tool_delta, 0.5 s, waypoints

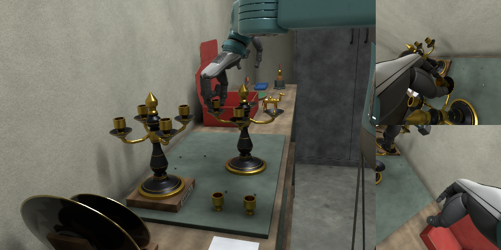R 196 144 1110, 0 100 0, -100 0 1, 28, tips 15 17 124, 15 76 125, 6 44 74. L 59 207 851, 0 100 0, 83 0 55, 12, tips 15 -27 125, 15 -66 126, 7 -43 74. Camera 408, -2 30 95, 100 8 0

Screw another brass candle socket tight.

R500500500t500500500i500501500m500500500 L501500500500500570488t502484496i502514496m500500497
